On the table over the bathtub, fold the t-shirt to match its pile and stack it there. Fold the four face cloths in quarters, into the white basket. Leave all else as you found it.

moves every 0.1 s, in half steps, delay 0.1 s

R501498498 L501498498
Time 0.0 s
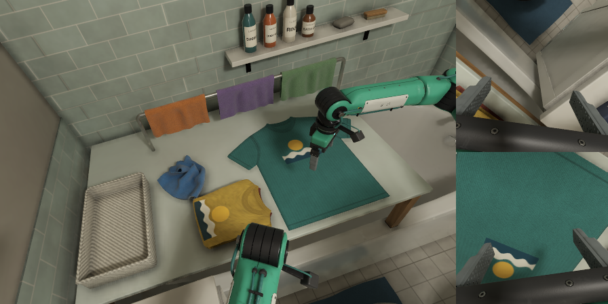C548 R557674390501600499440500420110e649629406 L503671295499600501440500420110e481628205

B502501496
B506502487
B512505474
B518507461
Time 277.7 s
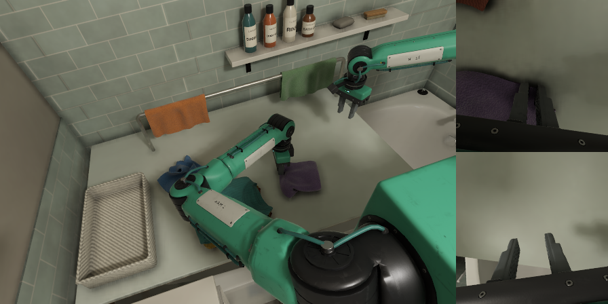C548 R589673437500600500440500580036e674594406 L525704402501600493493507599011e461641338

L499500493500500500494
hold
L499502497
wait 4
L498492499502498501500
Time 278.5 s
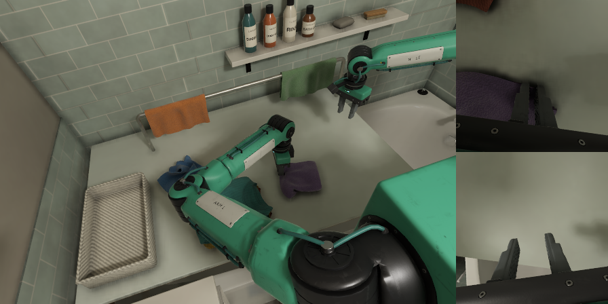C548 R589673437500600500440500580036e674594406 L525703401501600493493507599009e461641337

L498482499504496500500
L498468499506496501500
L497460501506496501500
L497456501506496501500
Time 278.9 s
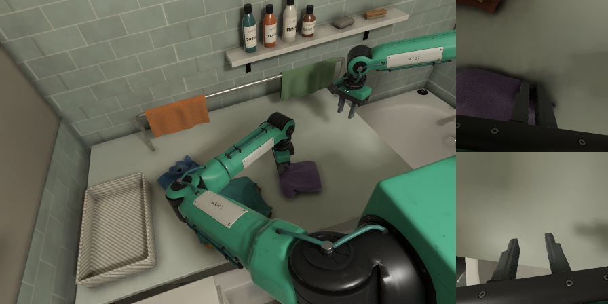C548 R589673437500600500440500580036e674594406 L525697401500600497490503599009e459639337

L497458501504494500500
L498466499504496500500
L498478499
L501488498502498501500
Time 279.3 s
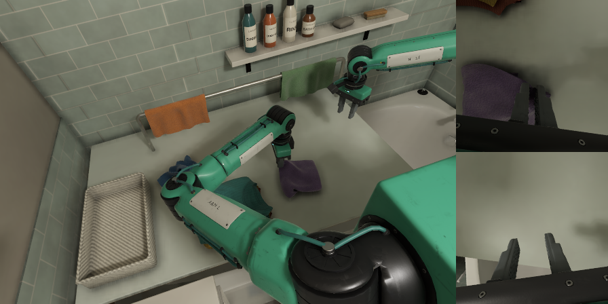C548 R589673437500600500440500580036e674594406 L524691402500600500487500599009e457637336

hold
L501498498
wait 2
L502478501
L505456503500496500500
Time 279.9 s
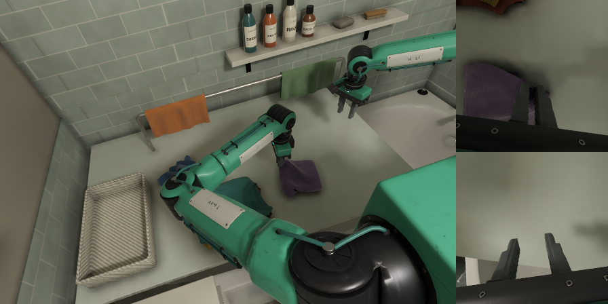C548 R589673437500600500440500580036e674594406 L524690402500600500486500599009e457636337

L507432508500494500500
L507418510500494500500
L507412514499492502500
L506412516499492502500
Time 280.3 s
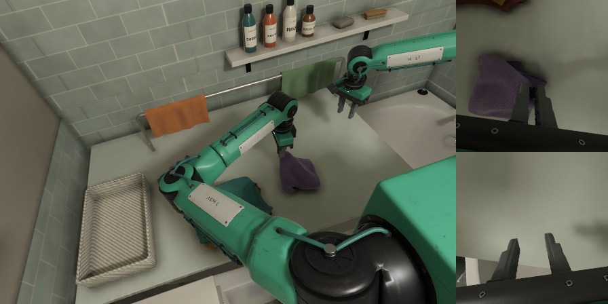C548 R589673437500600500440500580036e674594406 L526673404500600500481500598009e459630341

L506412520500492500500e513454530
L506414525500494500500e510436531
L504416530500494500500e514426533
L504416535500494500500e517432530
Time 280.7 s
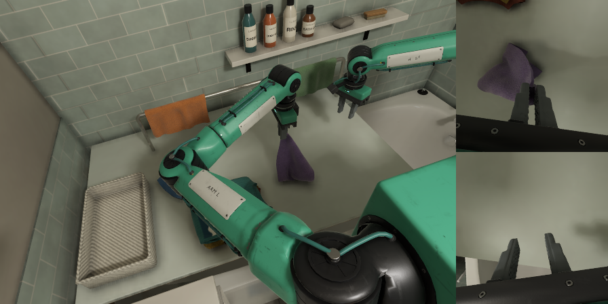C548 R589673437500600500440500580036e674594406 L527657409500600500477500597009e461617347

L502418538500494500500e517424525
L500420539502494501500e521430525
Re495504502 L499418537502494501500e521430521
L498420534500494500500e523430517
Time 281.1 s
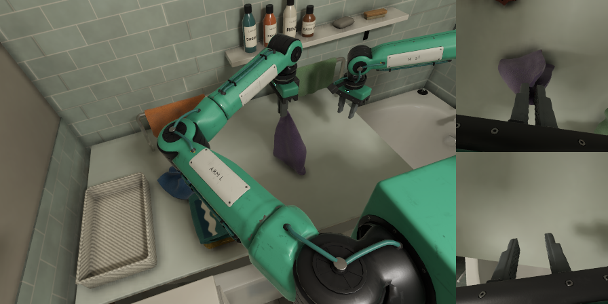C548 R589673437500600500440500580036e674594406 L528639417500600500473500596009e465601352

L495418535e526440516
L493416534e527436513
L494416532e529430509
L493418530e533440511
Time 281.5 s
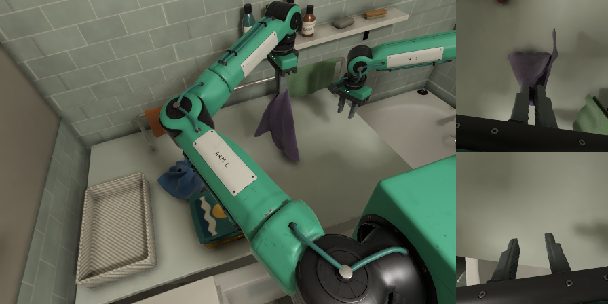C548 R589673437500600500440500580036e675595406 L527621425500600499471500596009e471586355

L494436522e531448510
L495456515e522454501
L497476507503500499500
hold
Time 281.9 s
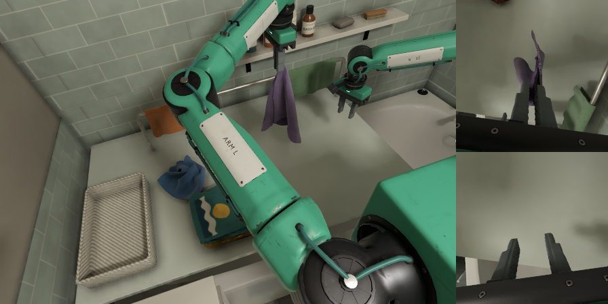C548 R589673437500600500440500580036e675594406 L526609430500600500471500596009e475576355

hold
hold
hold
hold
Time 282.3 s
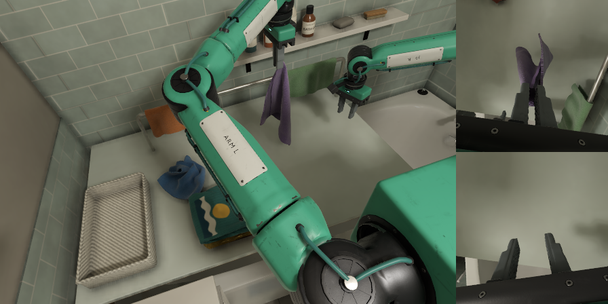C548 R589673437500600500440500580036e675594406 L526609430500600500471500596009e474576355

L500498496
hold
hold
hold
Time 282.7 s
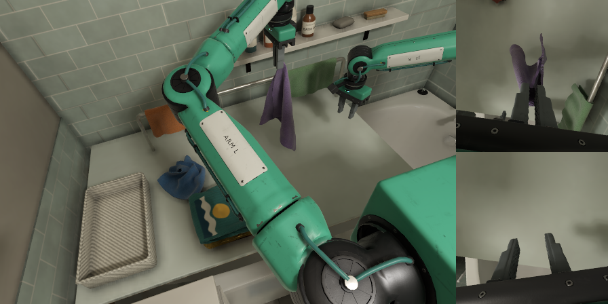C548 R589673437500600500440500580036e675594406 L526609430500600500471500596009e474576355

hold
hold
hold
hold
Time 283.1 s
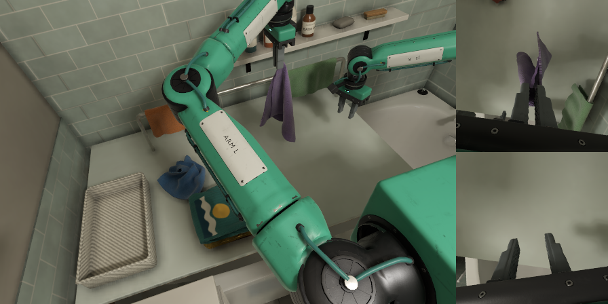C548 R589673437500600500440500580036e675594406 L526609430500600500471500596009e474576355

hold
hold
hold
hold
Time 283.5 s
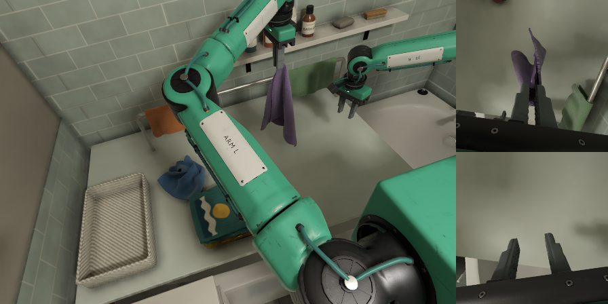C548 R589673437500600500440500580036e675594406 L526609430500600500471500596009e474576355

hold
hold
hold
hold
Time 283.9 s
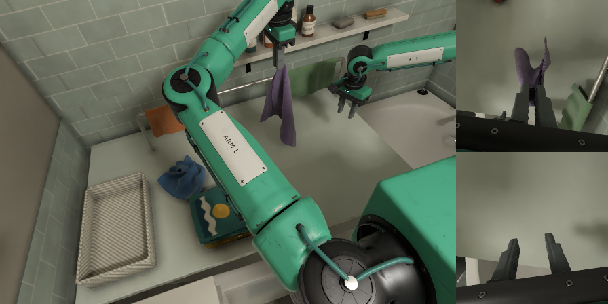C548 R589673437500600500440500580036e675594406 L526609430500600500471500596009e474576355

hold
hold
hold
hold
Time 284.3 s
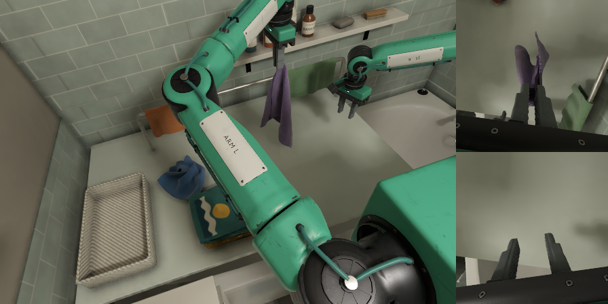C548 R589673437500600500440500580036e675594406 L526609430500600500471500596009e474576355

hold
hold
hold
hold
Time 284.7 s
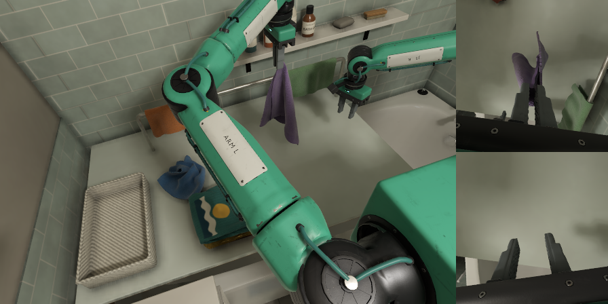C548 R589673437500600500440500580036e675594406 L526609430500600500471500596009e474576355

hold
hold
hold
hold
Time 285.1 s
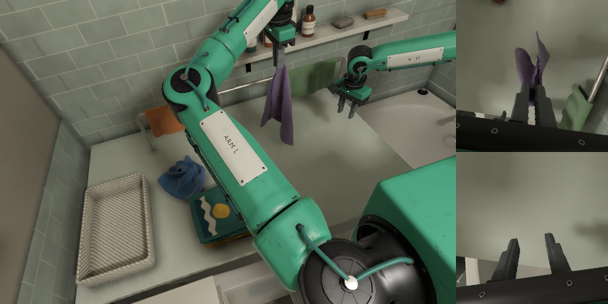C548 R589673437500600500440500580036e675594406 L526609430500600500471500596009e474576355

hold
hold
hold
hold
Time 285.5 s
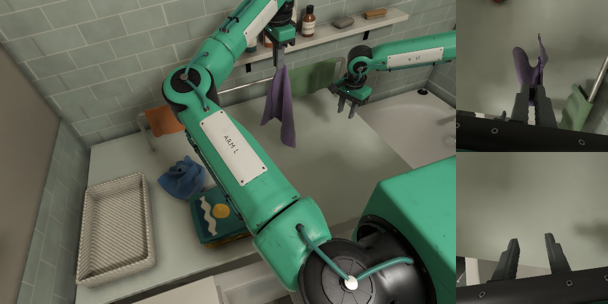C548 R589673437500600500440500580036e675594406 L526609430500600500471500596009e474576355

hold
hold
hold
hold
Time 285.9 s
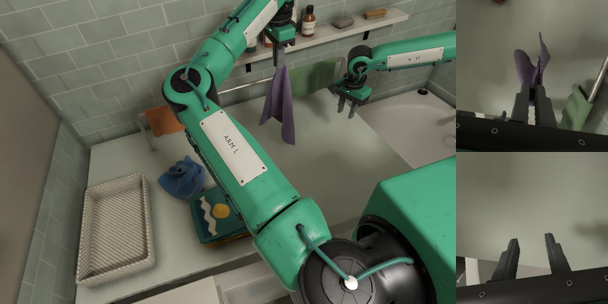C548 R589673437500600500440500580036e675594406 L526609430500600500471500596009e474576355

hold
hold
hold
hold
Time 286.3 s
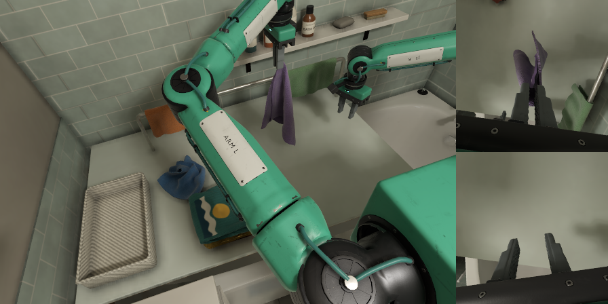C548 R589673437500600500440500580036e675594406 L526609430500600500471500596009e474576355

hold
hold
hold
hold
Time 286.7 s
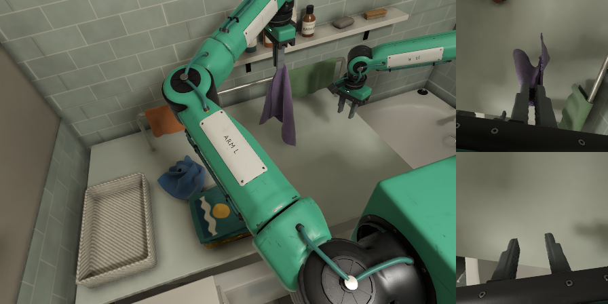C548 R589673437500600500440500580036e675594406 L526609430500600500471500596009e474576355

hold
hold
hold
hold
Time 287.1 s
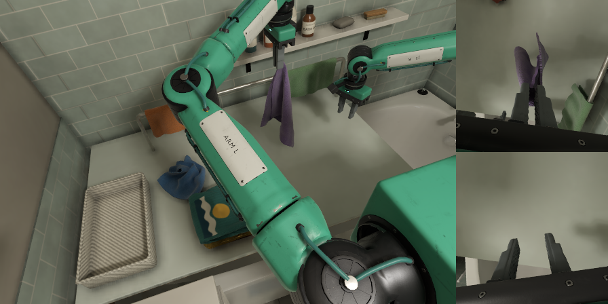C548 R589673437500600500440500580036e675594406 L526609430500600500471500596009e474576355

hold
hold
hold
R504498500 L510498507500508500500
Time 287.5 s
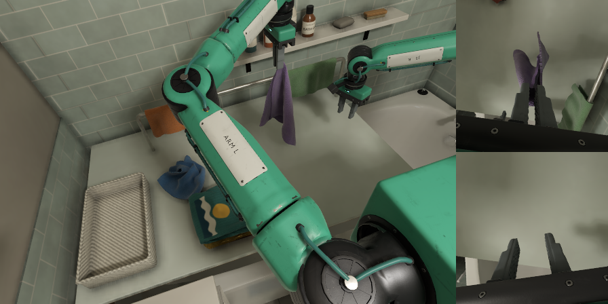C548 R589673437500600500440500580036e675594406 L526609430500600500471500596009e474576355

R512496503500502500500 L522496519500516500500
R517496506500504500500 L535496534500526500500
R521496507502506501500 L543496542500532500500
R523496508502506501500 L545496541500534500500
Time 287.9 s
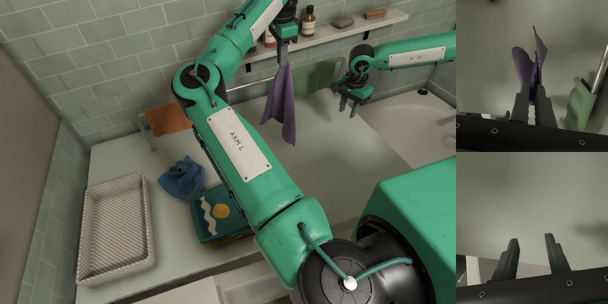C548 R592672438500600500441500581036e677594405 L531609436500600500485500599009e484577361

R523494508500506500500e511494496 L543496535502536501500
R521494507500506500500 L540496532502536501500
R517492506500506500500 L538496526502536501500
R519494507500506500500 L540498523501536498500
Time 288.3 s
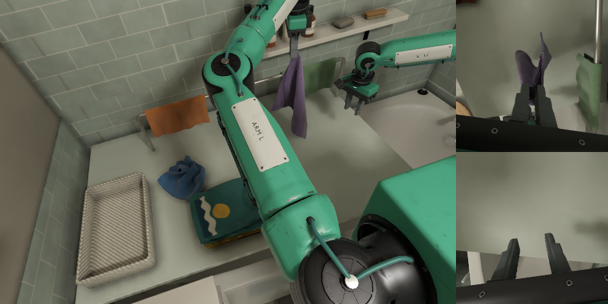C548 R597672440500600500445500584036e681593404 L541608444500600499512501599009e498576366

R520492509500506500500 L543502522501534498500
R522494510500508500500 L544508520502534501500
R523492508500508500500 L543512517502536501500
R521494507500506500500 L538514513501536498500e557502511
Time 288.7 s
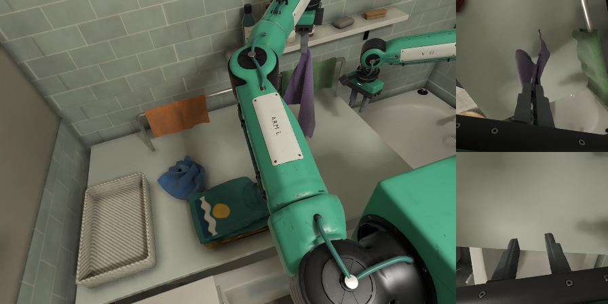C548 R602671443500600500450500586036e684593402 L551610450499600499538501593004e511577369

R516494508503506499500 L531518510501534498500e547506508
R510494502501506498500 L515526500503528499490
R504496500500504500500 L501534489505522498500
L482540476506512496500
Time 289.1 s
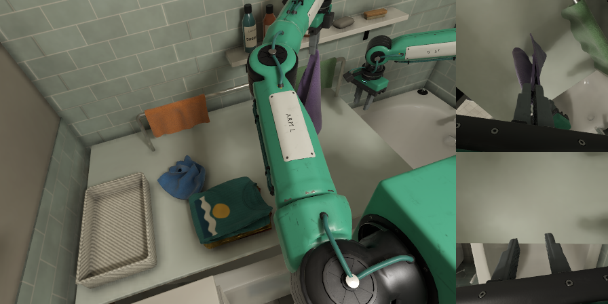C548 R605670444500600500453500588036e686593402 L556615452500600500558500581004e511580370

L475542464505504494500
L470542455504500495500
L470540455504500495500
L472540456504500495500
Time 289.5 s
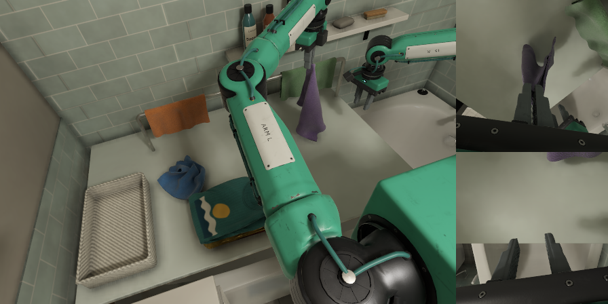C548 R605670445500600500454500589036e686593402 L550626444503600505561494579004e493586366

L471540458504500495500e438524478
L471542458
L469542457502500496500
L471542458504500495500
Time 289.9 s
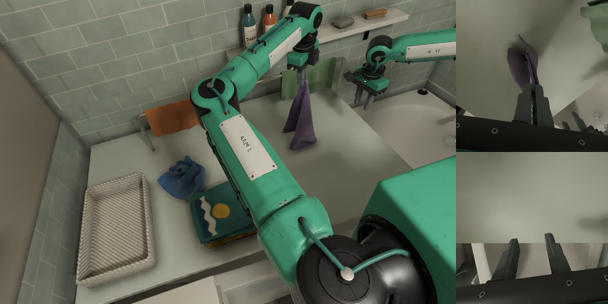C548 R605670445500600500454500589036e686593402 L545634436505600508561491579004e479592361

L469542457
L469540457503500497500
L471540458503500497500
L471540458504502495500
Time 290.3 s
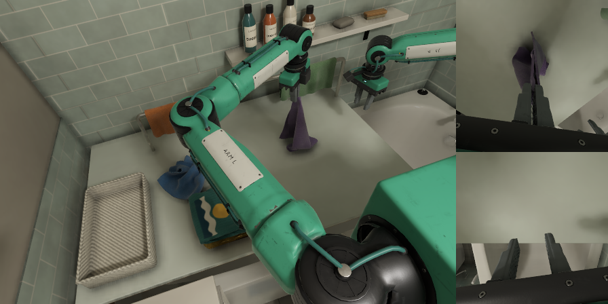C548 R605670445500600500454500589036e686593402 L538643428508599511560487579004e468598354

L469542457504502495500e456524467
L469540457503500497500
L469540457503500497500
L469540457503500497500
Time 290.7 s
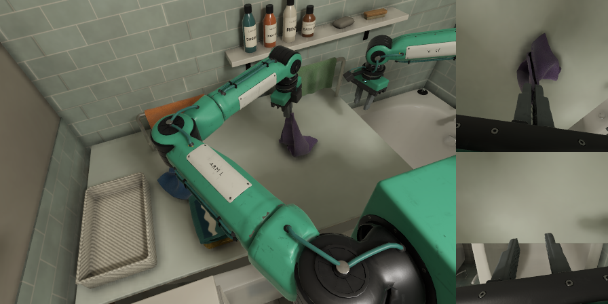C548 R605670444500600500454500589036e686593402 L532653419510599513560483578004e458603346

L469540457503500497500
L471538458503500497500
L469540457
L469540457503500497500
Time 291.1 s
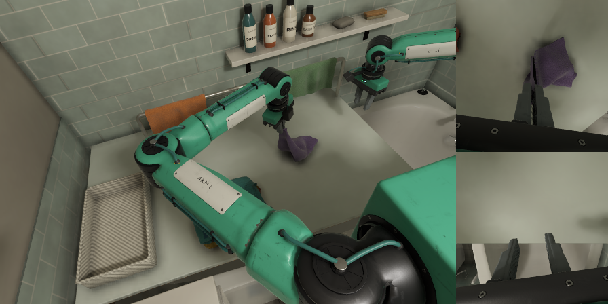C548 R605670444500600500454500589036e686593402 L524663410512598516560480578004e449608337

L470540455
L469538457503500497500
L469538457503500497500e471512454
L469538457503500497500
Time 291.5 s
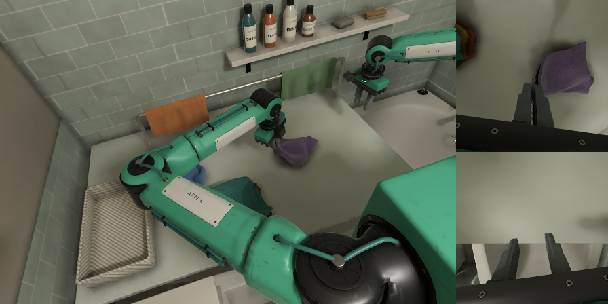C548 R605670444500600500454500589036e686593402 L517672401514597518559477577004e442612326

L471536458503500497500
L478528466
L485518475501500498500
L492510488
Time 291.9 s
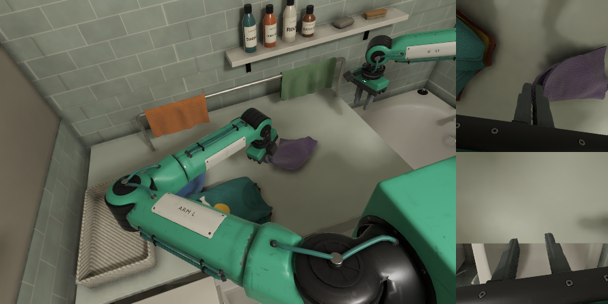C548 R605670444500600500454500589036e686593402 L512678394515597520559475577004e438615318

L498502495
R501498498
hold
hold
hold
